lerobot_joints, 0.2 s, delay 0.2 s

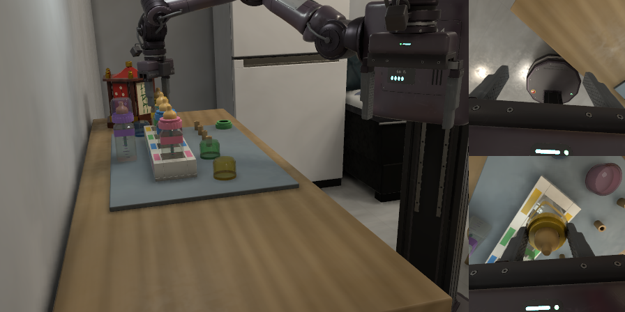R joints 2 122 -34 69 -72 41 150, 284 -708 143, 0 1 -100, -100 -10 0, 56. L joints 140 17 -125 90 -75 47 154, 502 104 230, 0 0 -100, 0 -100 0, 110. Torso joints 573. Base. Camera 1180 332 384, -73 -61 -30, -63 77 -3
{"right_j1.pos": 2.1, "right_j2.pos": 121.9, "right_j3.pos": -33.8, "right_j4.pos": 69.5, "right_j5.pos": -72.3, "right_j6.pos": 40.7, "right_j7.pos": 150.2, "right_grip.pos": 51, "left_j1.pos": 139.8, "left_j2.pos": 17.4, "left_j3.pos": -124.8, "left_j4.pos": 90.0, "left_j5.pos": -74.6, "left_j6.pos": 46.7, "left_j7.pos": 154.1, "left_grip.pos": 100, "t1.pos": 573.1, "forward.pos": 0.0, "left.pos": 0.0, "turn_left.pos": 0.0}

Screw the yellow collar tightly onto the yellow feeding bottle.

{"right_j1.pos": 2.1, "right_j2.pos": 121.8, "right_j3.pos": -33.7, "right_j4.pos": 69.3, "right_j5.pos": -72.4, "right_j6.pos": 40.7, "right_j7.pos": 150.6, "right_grip.pos": 67, "left_j1.pos": 139.8, "left_j2.pos": 17.4, "left_j3.pos": -124.8, "left_j4.pos": 90.0, "left_j5.pos": -74.6, "left_j6.pos": 46.7, "left_j7.pos": 154.1, "left_grip.pos": 100, "t1.pos": 573.1, "forward.pos": 0.0, "left.pos": -0.1, "turn_left.pos": 0.0}
